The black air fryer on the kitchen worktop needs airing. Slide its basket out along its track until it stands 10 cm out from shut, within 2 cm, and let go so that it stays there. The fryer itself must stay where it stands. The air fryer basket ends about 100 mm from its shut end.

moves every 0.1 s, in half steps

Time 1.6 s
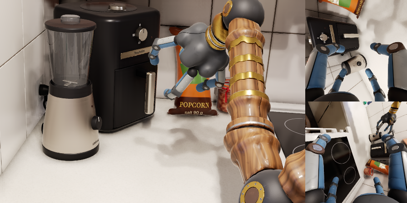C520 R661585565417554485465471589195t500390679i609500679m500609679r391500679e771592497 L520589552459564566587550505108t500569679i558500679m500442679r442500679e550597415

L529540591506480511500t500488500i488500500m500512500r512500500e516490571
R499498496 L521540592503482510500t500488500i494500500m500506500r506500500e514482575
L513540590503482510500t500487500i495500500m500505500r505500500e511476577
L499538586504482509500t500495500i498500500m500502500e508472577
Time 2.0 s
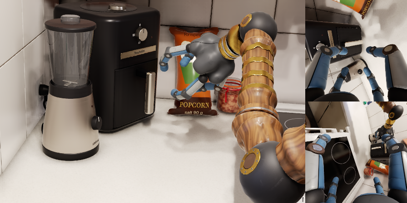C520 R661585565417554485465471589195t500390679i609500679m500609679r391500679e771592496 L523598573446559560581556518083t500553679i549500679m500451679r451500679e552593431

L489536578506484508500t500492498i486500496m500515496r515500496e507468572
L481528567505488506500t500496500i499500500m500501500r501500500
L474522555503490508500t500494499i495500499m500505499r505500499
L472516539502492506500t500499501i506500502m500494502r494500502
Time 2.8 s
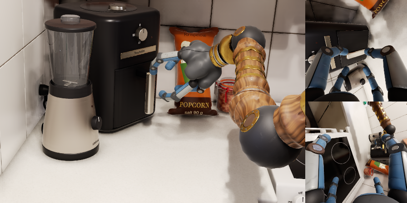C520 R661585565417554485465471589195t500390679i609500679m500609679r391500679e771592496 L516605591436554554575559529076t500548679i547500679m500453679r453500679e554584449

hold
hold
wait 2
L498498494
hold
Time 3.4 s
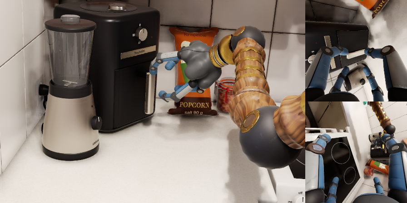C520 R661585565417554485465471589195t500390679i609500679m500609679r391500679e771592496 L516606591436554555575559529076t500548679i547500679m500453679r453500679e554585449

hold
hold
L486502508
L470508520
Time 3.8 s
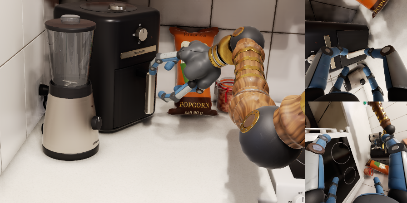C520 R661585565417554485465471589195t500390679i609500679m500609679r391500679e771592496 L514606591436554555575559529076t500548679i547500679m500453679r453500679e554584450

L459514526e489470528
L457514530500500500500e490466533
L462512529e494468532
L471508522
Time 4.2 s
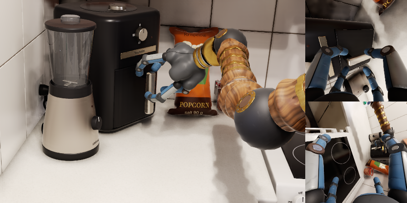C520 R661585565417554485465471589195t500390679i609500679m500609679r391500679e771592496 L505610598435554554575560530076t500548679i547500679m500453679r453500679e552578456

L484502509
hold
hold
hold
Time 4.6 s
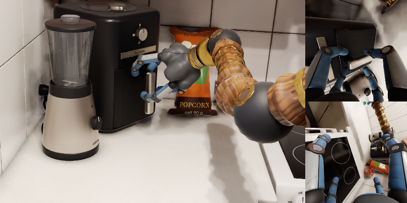C520 R661585565417554485465471589195t500390679i609500679m500609679r391500679e771592496 L503610600436554554575560529076t500548679i547500679m500453679r453500679e552576457

hold
hold
L502498499
hold
hold
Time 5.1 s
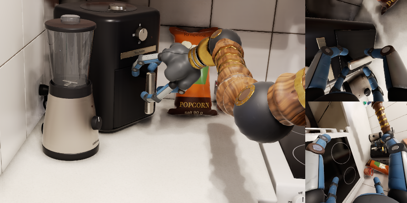C520 R661585565417554485465471589195t500390679i609500679m500609679r391500679e771592496 L503610600436554554575559529076t500548679i547500679m500453679r453500679e552576457

L500498497
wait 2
Lt500493500i494500500m500506500r506500500
Lt500488500i489500500m500511500r511500500
Lt500487500i488500500m500512500r512500500
Lt500487500i487500500m500513500r513500500
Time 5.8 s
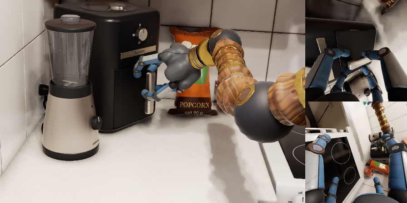C520 R661585565417554485465471589195t500390679i609500679m500609679r391500679e771592496 L503610600436554554575559529055t500537679i538500679m500462679r462500679e552576457

Lt500487500i487500500m500513500r513500500
Lt500489500i487500500m500513500r513500500
Lt500496497i496500497m500504497r504500497
Lt500487491i484499489m501517488r518501488
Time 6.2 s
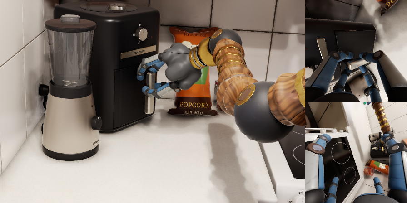C520 R661585565417554485465471589195t500390679i609500679m500609679r391500679e771592496 L504610600436554554575559529037t500529681i527501680m499472680r471499680e552576457

Lt500478485i472499480m502529479r531502479
Lt500474483i469498479m503531479r532503478
L504494489t500474483i472495481m505530481r530507480
L511494484t500474484i473494482m507529482r528510482
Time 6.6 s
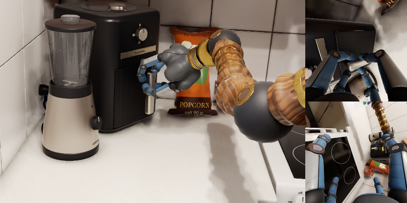C520 R661585565417554485465471589195t500390679i609500679m500609679r391500679e771592496 L504611601436554554575559529029t500526677i522504674m496477674r478494674e552576457

L519494478i473493482r528512482
L526494471m508529482r528513482
L530494467
L534494465t500474484i473491483m509528482r528514482
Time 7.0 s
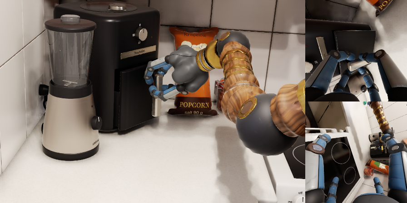C520 R661585565417554485465471589195t500390679i609500679m500609679r391500679e771592496 L509611596436554554575559529029t500526677i521504674m495478674r477494674e553581453

L535494464t500474483i473490482m510528482r528515482e506520478
L537494462r528516482e504520479
L534494465
L530494467t499474483i473489482m511528482r528518481
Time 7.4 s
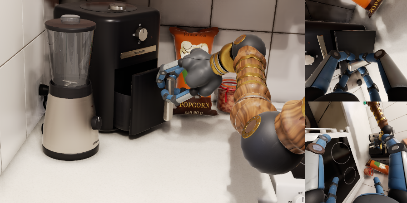C520 R661585565417554485465471589195t500390679i609500679m500609679r391500679e771592496 L517611589436554555575559529029t500526677i521504674m495478674r477495674e555587447

L526494471
L519494478t499474483i473487481m512527482r528519481
L509494486t499473483r528520481
L503494490
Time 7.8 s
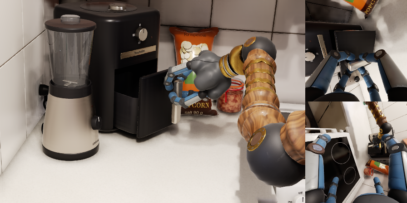C520 R661585565417554485465471589195t500390679i609500679m500609679r391500679e771592496 L522611585436554554575559529029t500527677i521504674m496478674r477495674e557590444

Lt499474484i473486482m513527483r528522481
Lt499473483i472485481
Lt499473483m514527482r528524480
Lt499486493i485495492m504514493r517508491
L500494493t500501500i499500500m500501500r501500500
Li501500500m500499500r499500500
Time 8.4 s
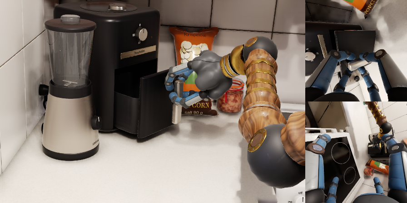C520 R661585565417554485465471589195t500390679i609500679m500609679r391500679e771592496 L522610584436554554575559529032t500529678i522506675m494477675r476494675e557591444

L501496492t500501500i501499500m501499500r499500500
Lt500501499i502498499m501498499r499501499
L501498494t500501499i502498499m501497499r498501499
L502498493t500509500i512496502m503487502r488503502
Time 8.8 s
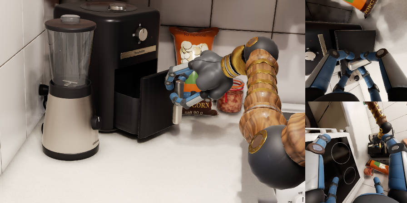C520 R661585565417554485465471589195t500390679i609500679m500609679r391500679e771592496 L523610584436554554575559529038t500532677i526505675m495474674r474495675e558591443

Lt500517500i522495503m504481503r480504503
L507496490t500522501i527496503m503478503r477504503
L517496482t500518501i523498502m502478502r479502502
L530492473t500512501i515500501m501483501r484501501e506510488
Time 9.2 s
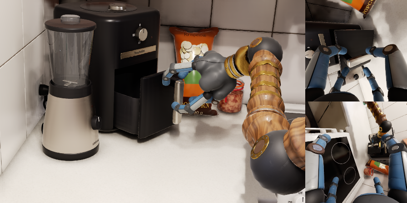C520 R661585565417554485465471589195t500390679i609500679m500609679r391500679e771592496 L525610581436554554575559529088t500556679i554500679m499448678r448499678e558592442

L542488463m501489501e508514481
L551478454r495501500
L559472448
L562466446
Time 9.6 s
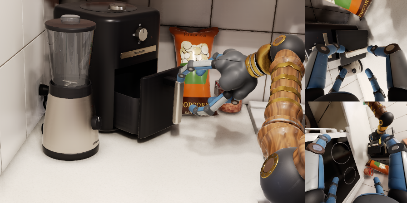C520 R661585565417554485465471589195t500390679i609500679m500609679r391500679e771592496 L538605571436554555575559529099t500559679i559500679m500441679r441500679e562597436

L562464446e518518484
L554466452e513510490
L540472463e510506497
L525482476
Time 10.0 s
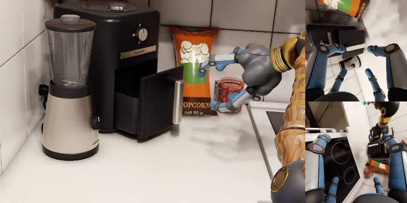C520 R661585565417554485465471589195t500390679i609500679m500609679r391500679e771592497 L547599563436554555575559529099t500559679i559500679m500441679r441500679e566601432

L512492489
hold
hold
hold
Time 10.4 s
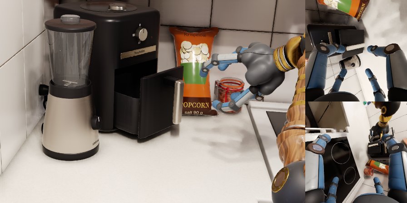C520 R661585565417554485465471589195t500390679i609500679m500609679r391500679e771592497 L549598562436554554575559529099t500559679i559500679m500441679r441500679e567602432

hold
hold
hold
hold
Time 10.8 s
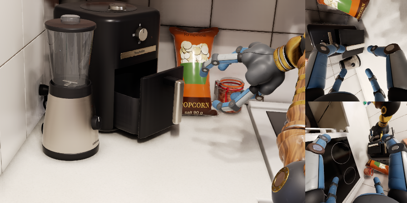C520 R661585565417554485465471589195t500390679i609500679m500609679r391500679e771592497 L549598562436554554575560529099t500559679i559500679m500441679r441500679e567601432

hold
hold
hold
hold
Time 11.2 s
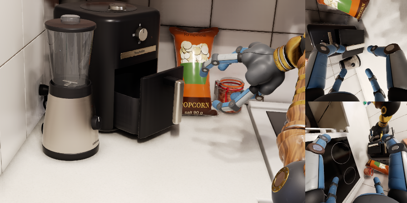C520 R661585565417554485465471589195t500390679i609500679m500609679r391500679e771592497 L549598562436554554575560529099t500559679i559500679m500441679r441500679e567601432

done
